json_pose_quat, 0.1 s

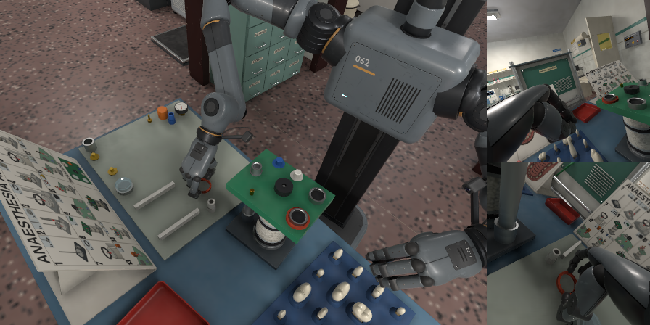R 514 -250 24, 0 0 -100, 99 11 0, 23, tips 17 19 108, 26 73 109, 6 44 68, -13 40 60. L 529 177 235, 23 -53 -82, -84 32 -44, 0, tips 16 -38 123, 24 -49 124, 6 -50 124, -13 -51 121. Base. Camera 849 101 723, -53 -35 -77, -62 78 7
{"right": {"position": [0.514, -0.250, 0.024], "rotation": [0.003, -0.668, -0.744, -0.001], "gripper": 0.023, "thumb": [0.017, 0.019, 0.108], "index": [0.026, 0.073, 0.109], "middle": [0.006, 0.044, 0.068], "ring": [-0.013, 0.040, 0.060]}, "left": {"position": [0.529, 0.177, 0.235], "rotation": [0.045, 0.504, -0.810, 0.297], "gripper": 0.000, "thumb": [0.016, -0.038, 0.123], "index": [0.024, -0.049, 0.124], "middle": [0.006, -0.050, 0.124], "ring": [-0.013, -0.051, 0.121]}, "base": [0.000, 0.000, 0.000]}

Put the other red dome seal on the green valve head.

{"right": {"position": [0.514, -0.250, 0.040], "rotation": [0.003, -0.668, -0.744, 0.000], "gripper": 0.008, "thumb": [0.018, 0.025, 0.106], "index": [0.025, 0.066, 0.107], "middle": [0.006, 0.044, 0.066], "ring": [-0.013, 0.041, 0.058]}, "left": {"thumb": [0.016, -0.041, 0.122], "index": [0.024, -0.052, 0.124], "middle": [0.006, -0.050, 0.123], "ring": [-0.013, -0.052, 0.121]}}
